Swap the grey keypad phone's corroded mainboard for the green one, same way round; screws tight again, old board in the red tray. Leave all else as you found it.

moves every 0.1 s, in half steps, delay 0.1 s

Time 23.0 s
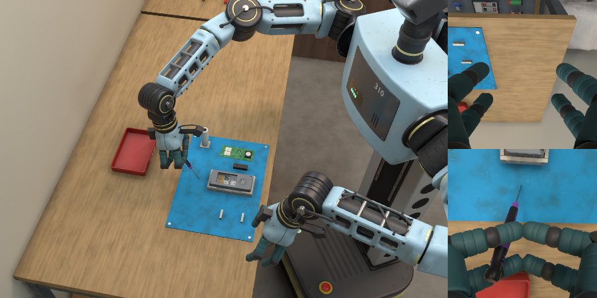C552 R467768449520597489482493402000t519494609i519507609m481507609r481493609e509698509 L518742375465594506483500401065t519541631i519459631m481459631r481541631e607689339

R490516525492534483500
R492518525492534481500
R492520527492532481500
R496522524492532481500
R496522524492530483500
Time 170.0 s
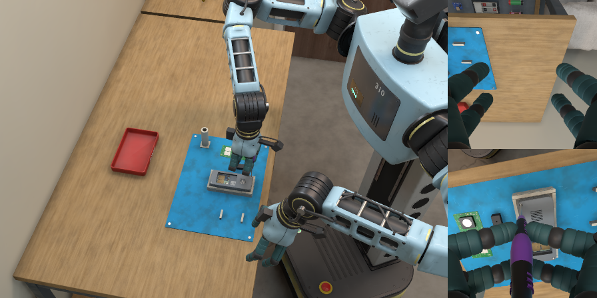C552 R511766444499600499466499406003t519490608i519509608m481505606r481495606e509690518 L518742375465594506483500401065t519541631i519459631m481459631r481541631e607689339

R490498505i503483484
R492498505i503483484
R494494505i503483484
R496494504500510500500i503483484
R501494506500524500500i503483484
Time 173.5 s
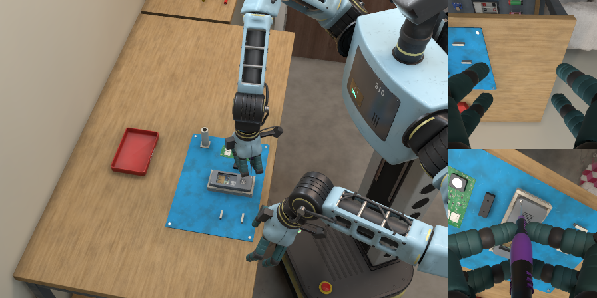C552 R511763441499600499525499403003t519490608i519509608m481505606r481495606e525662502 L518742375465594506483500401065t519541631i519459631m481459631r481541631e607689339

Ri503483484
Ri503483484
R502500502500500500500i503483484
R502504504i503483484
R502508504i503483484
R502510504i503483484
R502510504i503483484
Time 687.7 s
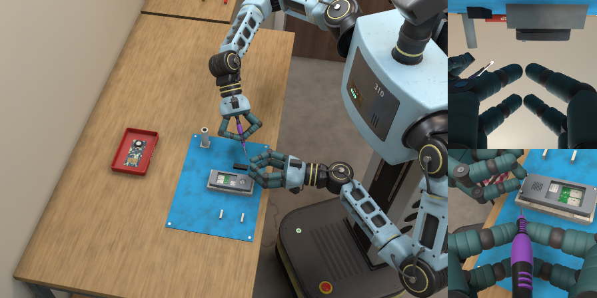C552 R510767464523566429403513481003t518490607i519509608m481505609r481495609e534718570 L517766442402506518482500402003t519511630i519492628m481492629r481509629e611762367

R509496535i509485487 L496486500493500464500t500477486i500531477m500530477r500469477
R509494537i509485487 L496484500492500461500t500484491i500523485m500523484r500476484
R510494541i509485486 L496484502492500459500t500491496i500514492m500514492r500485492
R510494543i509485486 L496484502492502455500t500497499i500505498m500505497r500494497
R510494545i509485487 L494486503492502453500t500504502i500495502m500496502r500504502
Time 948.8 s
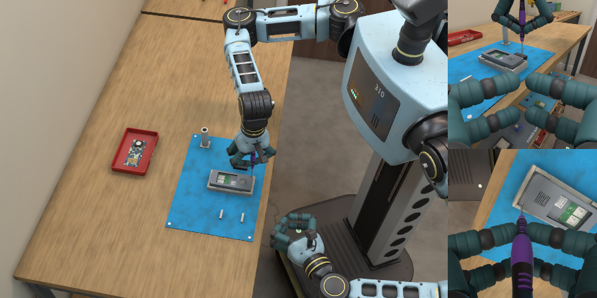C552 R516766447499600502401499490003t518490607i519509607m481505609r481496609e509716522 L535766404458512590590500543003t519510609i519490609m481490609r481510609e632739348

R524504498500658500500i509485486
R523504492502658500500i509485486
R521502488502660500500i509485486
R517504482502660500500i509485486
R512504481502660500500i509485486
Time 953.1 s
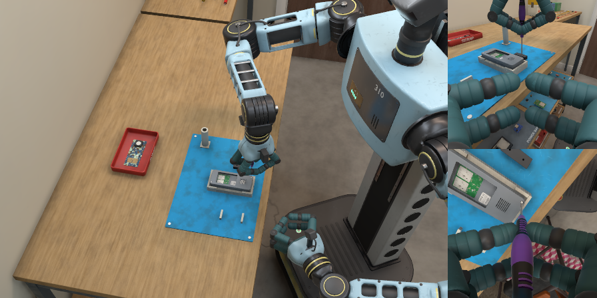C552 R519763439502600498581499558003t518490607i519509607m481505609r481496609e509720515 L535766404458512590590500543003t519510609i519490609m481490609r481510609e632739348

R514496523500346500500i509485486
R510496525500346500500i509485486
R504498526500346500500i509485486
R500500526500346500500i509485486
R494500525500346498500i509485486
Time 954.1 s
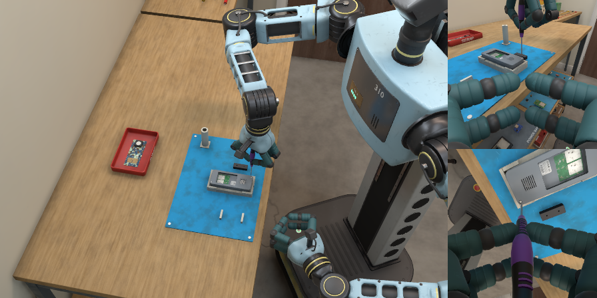C552 R517763447500600503407499537003t518490607i519509607m481505609r481496609e508715521 L535766404458512590590500543003t519510609i519490609m481490609r481510609e632739348

R476500502500346500500i509485486
R478500498500346500500i509485486
R479498494500346500500i509485486
R481498490500346500500i509485486
R485498485500346500500i509485486
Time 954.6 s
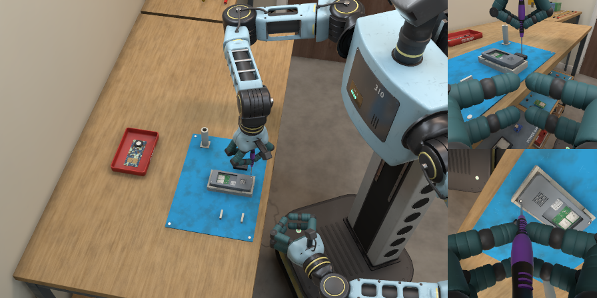C552 R513763446498600502423499436003t518490607i519509607m481505609r481496609e508713521 L535766404458512590590500543003t519510609i519490609m481490609r481510609e632739348

R488500483500348500500i509485486
R493500485500384500500i509485486
R497498490498430500500i509485486
R500498498i509485486
Ri509485486
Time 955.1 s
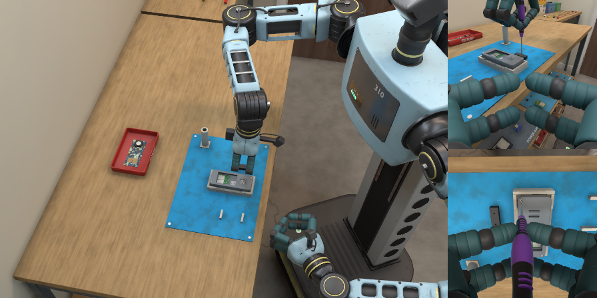C552 R511763443497600500485499401003t518490607i519509608m481505609r481496609e508712520 L535766404458512590590500543003t519510609i519490609m481490609r481510609e632739348

R502500504500498500500i509485486
Ri509485486
Ri509485486
Ri509485486
R502504502i509485486
R504508502i509485486
R504510502i509485486
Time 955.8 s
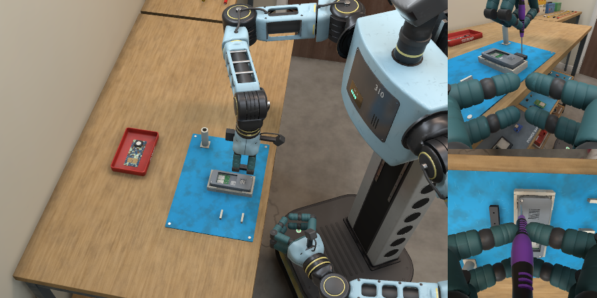C552 R511763443497600500486499401003t518490607i519509607m481505609r481496609e508712520 L535766404458512590590500543003t519510609i519490609m481490609r481510609e632739348

R502508502i509485486
R502506502i509485486
R500506502i509485486
R502506502i509485486
R500506502i509485486
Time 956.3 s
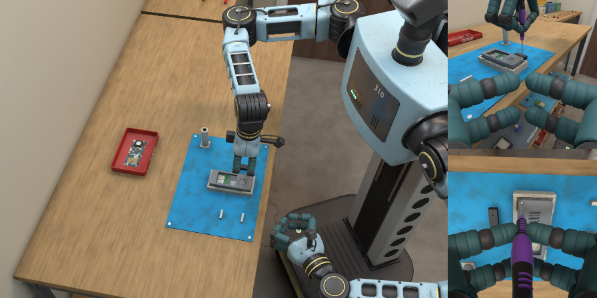C552 R511765443497600500486499401003t518490607i519509608m481505609r481496609e508713520 L535766404458512590590500543003t519510609i519490609m481490609r481510609e632739348

Ri509485486
Ri509485486
Ri509485486
Ri509485486
Ri509485486
Ri509485486
Ri509485486
Ri509485486
R505502508500534500500i509485486
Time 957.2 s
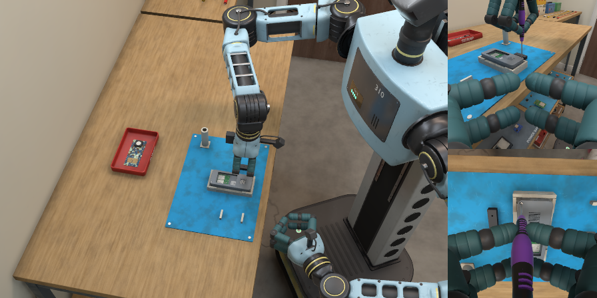C552 R511766443497600500486499401003t518490607i519509607m481505609r481496609e508713520 L535766404458512590590500543003t519510609i519490609m481490609r481510609e632739348

R507502515500582500500i509485486
R512504521500624500500i509485486
R514504523500648502500i509485486
R518504520500656502500i509485486
R522504516500658500500i509485486
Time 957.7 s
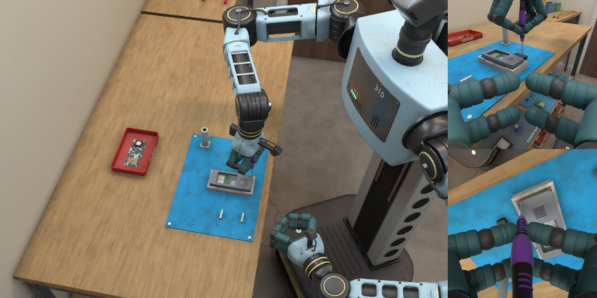C552 R513766446498600501429499430003t518490607i519509607m481505609r481496609e508714522 L535766404458512590590500543003t519510609i519490609m481490609r481510609e632739348

R523504510500658500500i509485486
R525504506502658500500i509485486
R524502500502660500500i509485486
R526502496502660500500i509485486
R523504490502660500500i509485486
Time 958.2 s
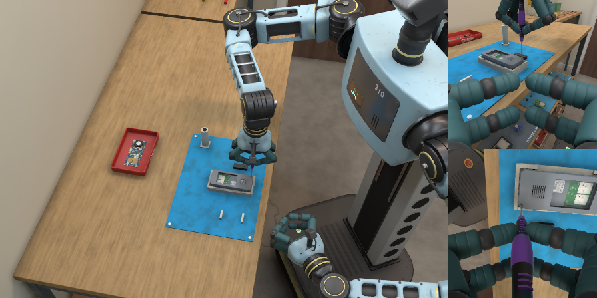C552 R517766447500600502405499531003t518490607i519509607m481505609r481496609e509717521 L535766404458512590590500543003t519510609i519490609m481490609r481510609e632739348

R521504486500658500500i509485486
R515504483500658500500i509485486
R510504479500658500500i509485486
R506504477502660500500i509485486
R500504478500660500500i509485486
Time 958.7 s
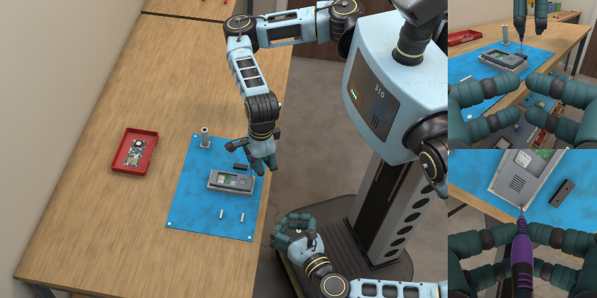C552 R520766443502600501484499599003t518490607i519509607m481505609r481496609e509720518 L535766404458512590590500543003t519510609i519490609m481490609r481510609e632739348

R494504480500660500500i509485486
R490504481500658500500i509485486
R485504485500658500500i509485486
R483504487500658500500i509485486
R479504492500660500500i509485486
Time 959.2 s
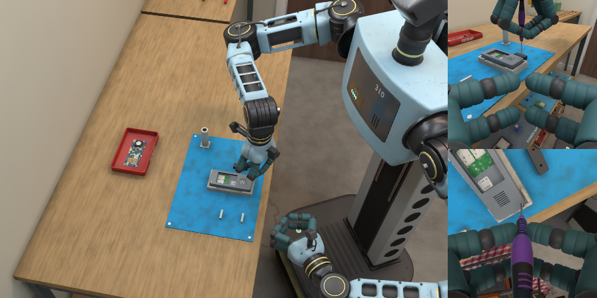C552 R519766439502600499580499559003t518490607i519509607m481505609r481496609e510723515 L535766404458512590590500543003t519510609i519490609m481490609r481510609e632739348

R478504496498660500500i509485486
R476504504498660500500i509485486
R477504510498660500500i509485486e501500510
R479504514500660500500i509485486e499498512
R481504518500658500500i509485486
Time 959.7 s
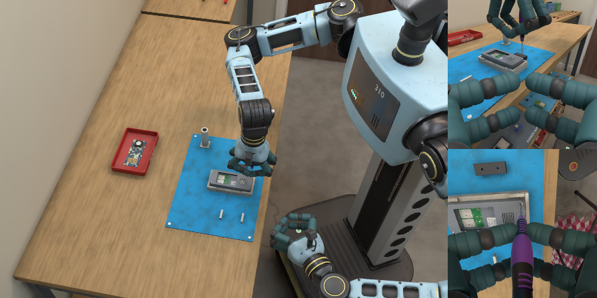C552 R514766438500600497589499455003t518490607i519509607m481505609r481496609e510724515 L535766404458512590590500543003t519510609i519490609m481490609r481510609e631739348

R487504515500624500500i509485486
R491504511500576500500i509485486
R497504506i509485486
Ri509485486
Ri509485486
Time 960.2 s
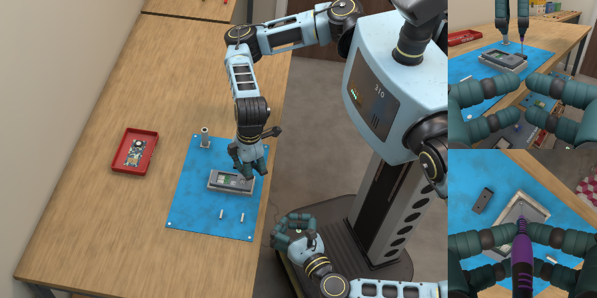C552 R512766440499600498544499410003t518490607i519509607m481505609r481496609e511725516 L535766404458512590590500543003t519510609i519490609m481490609r481510609e632739348

Ri509485486
Ri509485486
Ri509485486
Ri509485486
Ri509485486
Ri509485486
Ri509485486
Ri509485486
R500502504i509485486
R500496504i509485486
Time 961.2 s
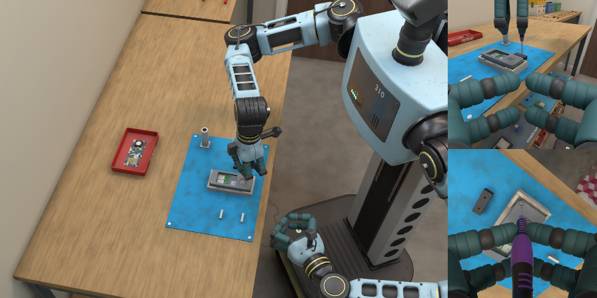C552 R512766440499600499543499410003t518490607i519509607m481505609r481496609e511725516 L535766404458512590590500543003t519510609i519490609m481490609r481510609e632739348

R502490502498498502500i509485486
R502488500498488502500i509485486
R504490498498468502500i509485486
R507494493500430500500i509485486
R513496491500392500500i509485486
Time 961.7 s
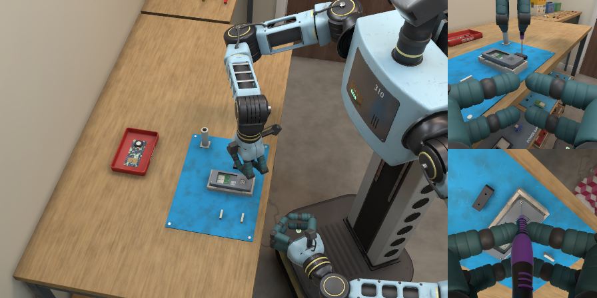C552 R512764440498600498556499417003t518490607i519509608m481505609r481496609e510724516 L535766404458512590590500543003t519510609i519490609m481490609r481510609e632739348

R517496490500364500500i509485486
R521496492500352500500i509485486
R524496496500346500500i509485486
R526496500500346500500i509485486
R525496506500346500500i509485486
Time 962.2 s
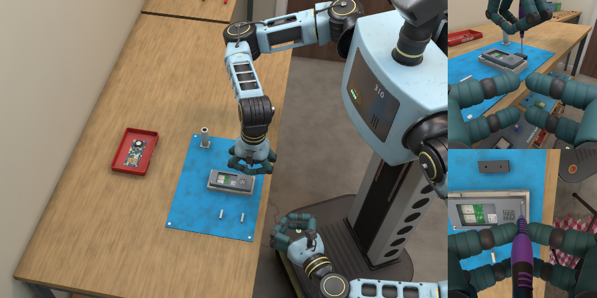C552 R516764438501600498600499502003t518490607i519509608m481505609r481496609e510721515 L535766404458512590590500543003t519510609i519490609m481490609r481510609e632739348

R523496510500346500500i509485486
R522496516500346498500i509485486
R518496519500346498500i509485486
R514496523500346498500i509485486
R508498525500346500500i509485486
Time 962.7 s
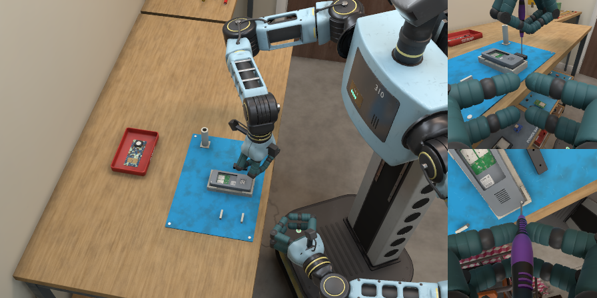C552 R520763440503600500546499589003t518490607i519509607m481505609r481496609e509718516 L535766404458512590590500543003t519510609i519490609m481490609r481510609e632739348

R504500526500346500500i509485486
R498500526500346500500i509485486
R494498525500346498500i509485486
R490498523500346498500i509485486
R486498519500346498500i509485486
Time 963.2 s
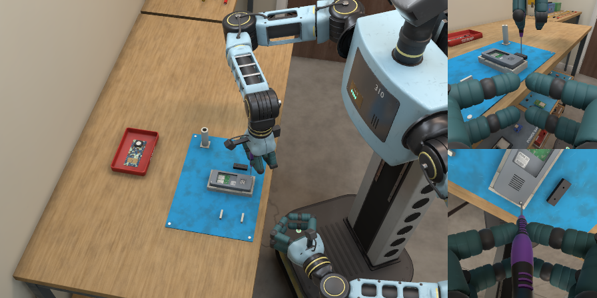C552 R519763445502600503444499583003t518490607i519509607m481505609r481496609e509716519 L535766404458512590590500543003t519510609i519490609m481490609r481510609e632739348

R481500518498346500500i509485486
R479500512498346500500i509485486
R479500508498346500500i509485486
R478498502500346500500i509485486
R478498498500346500500i509485486
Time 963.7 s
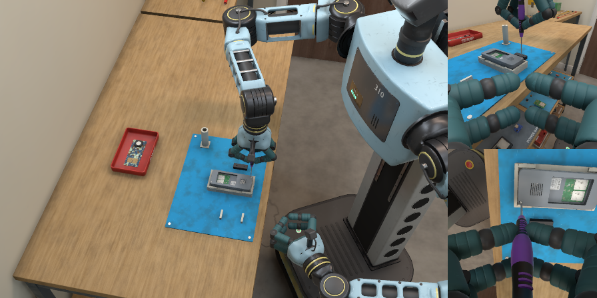C552 R515763447499600502400499491003t518490607i519509607m481505609r481496609e508714522 L535766404458512590590500543003t519510609i519490609m481490609r481510609e632739348

R479498492500346500500i509485486
R481498488500346500500i509485486
R484500483500344500500i509485486
R488500483500352500500i509485486
R495500486498392500500i509485486
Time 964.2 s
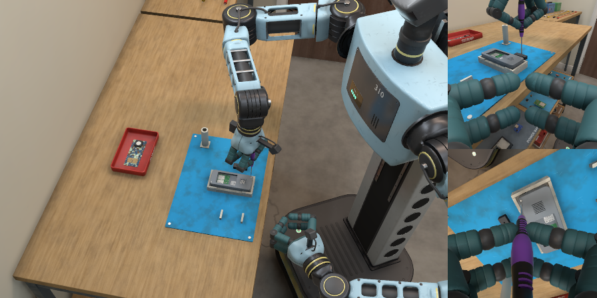C552 R511763444498600501460500408003t518490607i519509608m481505609r481496609e508712520 L535766404458512590590500543003t519510609i519490609m481490609r481510609e632739348

Ri509485486
Ri509485486
R500498502500494500500i509485486
Ri509485486
Ri509485486
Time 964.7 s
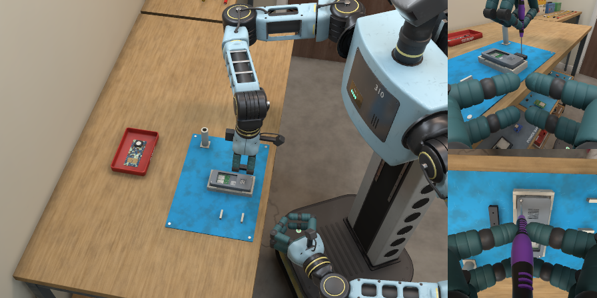C552 R511763443498600500486499401003t518490607i519509608m481505609r481496609e508712520 L535766404458512590590500543003t519510609i519490609m481490609r481510609e632739348

Ri509485486
R502502504i509485486
R504506504i509485486
R504508502i509485486
R504510502500498502500i509485486
R502508502i509485486
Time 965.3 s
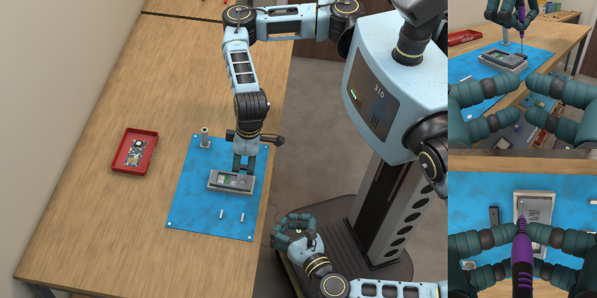C552 R511764443497600500486499401003t518490607i519509608m481505609r481496609e508712520 L535766404458512590590500543003t519510609i519490609m481490609r481510609e632739348

R502508502i509485486
R502506502i509485486
R502506502i509485486
Ri509485486
Ri509485486
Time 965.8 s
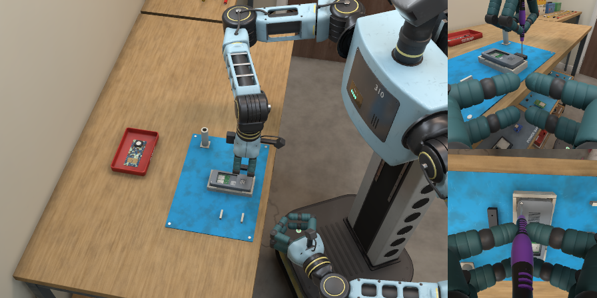C552 R511765443497600500486499401003t518490607i519509607m481505609r481496609e508713520 L535766404458512590590500543003t519510609i519490609m481490609r481510609e632739348

Ri509485486
Ri509485486
Ri509485486
Ri509485486
Ri509485486
Ri509485486
Ri509485486
Ri509485486
Ri509485486
Ri509485486
Ri509485486
Ri509485486
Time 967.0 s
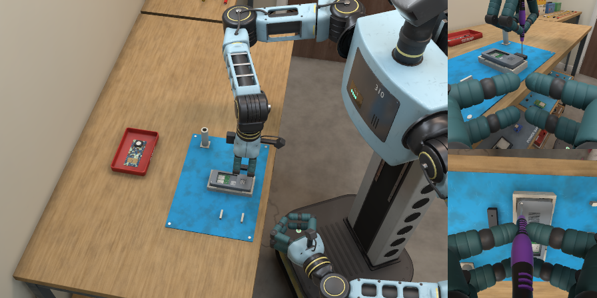C552 R511766443497600500486499401003t518490607i519509607m481505609r481496609e508713520 L535766404458512590590500543003t519510609i519490609m481490609r481510609e632739348

Ri509485486
Ri509485486
Ri509485486
Ri509485486
Ri509485486
Ri509485486
R500502504i509485486
R500504504500504500500i509485486
R503504508500530500500i509485486
R503504512500560500500i509485486
R505504516500586500500i509485486
R508502517500598500500i509485486
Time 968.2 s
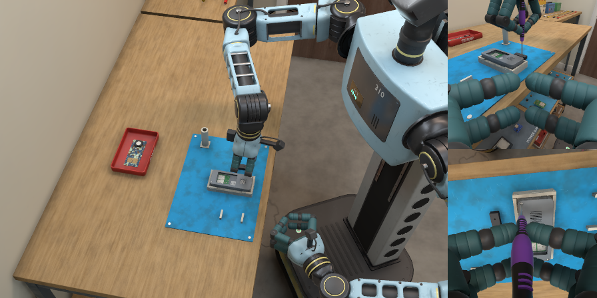C552 R512766444497600500462499407003t518490607i519509607m481505609r481496609e508713520 L535766404458512590590500543003t519510609i519490609m481490609r481510609e632739348

R511502515500602500500i509485486
R513502515500604502500i509485486
R515504513500604502500i509485486
R515504511500602500500i509485486
R511504509500576500500i509485486
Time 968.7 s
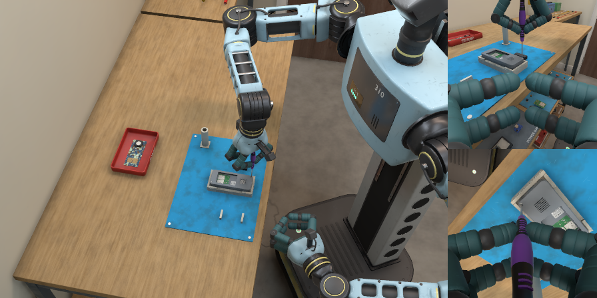C552 R514766446498600502411499454003t518490607i519509607m481505609r481496609e508715522 L535766404458512590590500543003t519510609i519490609m481490609r481510609e632739348

Ri509485486
Ri509485486
Ri509485486
Ri509485486
Ri509485486
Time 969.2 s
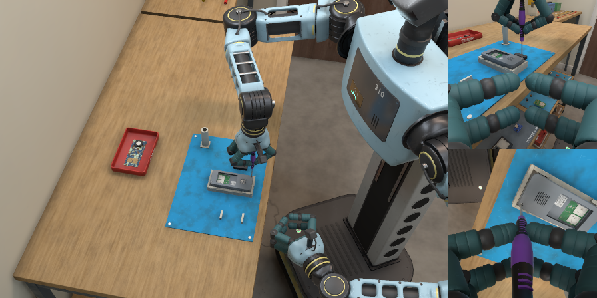C552 R515766447498600502404499472003t518490607i519509607m481505609r481496609e509715522 L535766404458512590590500543003t519510609i519490609m481490609r481510609e632739348

Ri509485486
Ri509485486
R500502502i509485486
R500498502i509485486
R500494502i509485486
R500492504i509485486
R502488504i509485486
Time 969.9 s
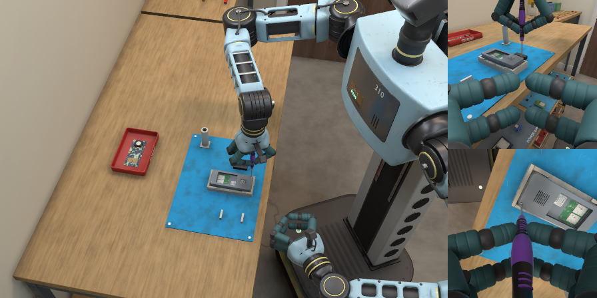C552 R514765447498600502404499472003t518490607i519509608m481505609r481496609e509715522 L534766404458512590590500543003t519510609i519490609m481490609r481510609e632739348

R502486504i509485486
R502486504i509485486
R500490504i509485486
Ri509485486
Ri509485486
